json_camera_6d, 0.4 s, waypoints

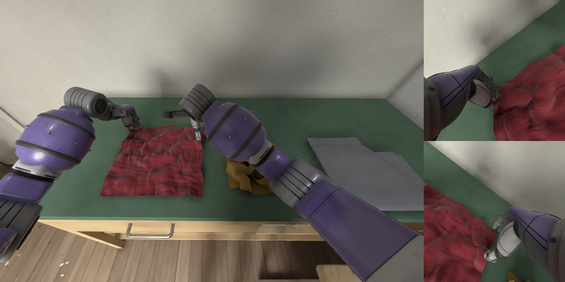R -47 -40 596, 0 66 75, 0 -75 66, 58, tips 15 11 124, 21 84 125, 4 84 126, -13 84 122. L -305 -49 625, 0 66 75, -1 75 -66, 0, tips 15 -53 119, 24 -53 124, 5 -58 125, -13 -53 122. Base. Head 0 49. Camera 605, 0 -66 -75
{"right": {"position": [-0.047, -0.040, 0.596], "rotation": [-1.000, -0.001, 0.001, 0.001, -0.750, 0.661], "gripper": 0.058, "thumb": [0.015, 0.011, 0.124], "index": [0.021, 0.084, 0.125], "middle": [0.004, 0.084, 0.126], "ring": [-0.013, 0.084, 0.122]}, "left": {"position": [-0.305, -0.049, 0.625], "rotation": [1.000, 0.007, -0.006, -0.009, 0.751, -0.660], "gripper": 0.000, "thumb": [0.015, -0.053, 0.119], "index": [0.024, -0.053, 0.124], "middle": [0.005, -0.058, 0.125], "ring": [-0.013, -0.053, 0.122]}, "base": [0.000, 0.000, 0.000], "head": [0.001, 0.851]}

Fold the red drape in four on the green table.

{"right": {"position": [-0.046, -0.030, 0.590], "rotation": [-1.000, 0.000, 0.001, 0.001, -0.749, 0.662], "gripper": 0.070, "thumb": [0.015, 0.005, 0.124], "index": [0.021, 0.088, 0.125], "middle": [0.004, 0.088, 0.126], "ring": [-0.012, 0.088, 0.122]}, "left": {"position": [-0.305, -0.049, 0.625], "rotation": [1.000, 0.007, -0.006, -0.009, 0.751, -0.661], "gripper": 0.000, "thumb": [0.019, -0.067, 0.111], "index": [0.020, -0.040, 0.118], "middle": [0.005, -0.049, 0.121], "ring": [-0.013, -0.053, 0.122]}, "base": [0.000, 0.000, 0.000], "head": [0.001, 0.851]}
